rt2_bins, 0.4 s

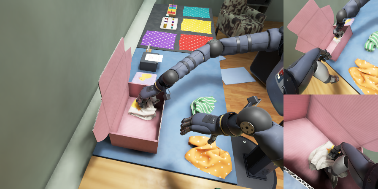R 693 49 841, 1 0 -100, 99 16 1, 35, tips 15 22 124, 21 72 125, 4 72 125, -13 71 122, -28 74 109. L 465 295 1033, 0 0 -100, -88 48 0, 70, tips 15 -4 125, 21 -89 125, 4 -89 125, -13 -90 121, -28 -91 108. Base. Camera 598 649 1588, 14 -66 -73, -98 -20 -1

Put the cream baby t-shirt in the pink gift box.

0 129 128 130 128 127 129 163 128 128 128 128 128 128 128 127 128 128 128 128 128 128 128 128 128 128 128 128 128 69 128 128 128 128 128 128 128 128 128 128 128 128 128 128 128 128 128 128
